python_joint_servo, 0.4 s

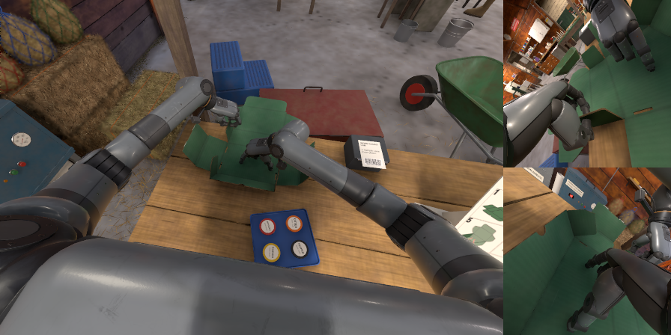R joints 35 26 -55 95 56 -55 -21, 505 55 15, 1 2 -100, 22 98 2, 69, tips 17 -13 121, 29 101 125, 6 44 75, -13 40 66. L joints 36 37 -32 76 77 -62 -58, 650 176 48, 15 -1 -99, -27 96 -6, 0, tips 17 -34 108, 24 -49 107, 6 -46 67, -13 -42 57. Torso joints 716. Base. Head 9 59. Camera 114 9 635, 51 8 -86, 15 -99 0
right.servo_j([0.605, 0.462, -0.963, 1.656, 0.978, -0.967, -0.366])
right.gripper.move(0.069)
right.move_thumb(0.017, -0.013, 0.121)
right.move_index(0.029, 0.101, 0.125)
right.move_middle(0.006, 0.044, 0.075)
right.move_ring(-0.013, 0.040, 0.066)
left.servo_j([0.636, 0.643, -0.553, 1.324, 1.343, -1.074, -1.014])
left.gripper.move(0.000)
left.move_thumb(0.017, -0.034, 0.108)
left.move_index(0.024, -0.049, 0.107)
left.move_middle(0.006, -0.046, 0.067)
left.move_ring(-0.013, -0.042, 0.057)
torso.move(0.716)
base.move(0.000, 0.000, 0.000)
head.move(0.153, 1.030)

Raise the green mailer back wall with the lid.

right.servo_j([0.597, 0.458, -0.973, 1.626, 0.990, -0.948, -0.400])
right.gripper.move(0.054)
right.move_thumb(0.016, -0.007, 0.122)
right.move_index(0.027, 0.090, 0.128)
right.move_middle(0.006, 0.044, 0.074)
right.move_ring(-0.013, 0.041, 0.066)
left.servo_j([0.521, 0.723, -0.525, 1.538, 1.305, -1.064, -0.921])
left.move_thumb(0.021, -0.055, 0.097)
left.move_index(0.023, -0.033, 0.095)
left.move_middle(0.006, -0.046, 0.065)
torso.move(0.715)
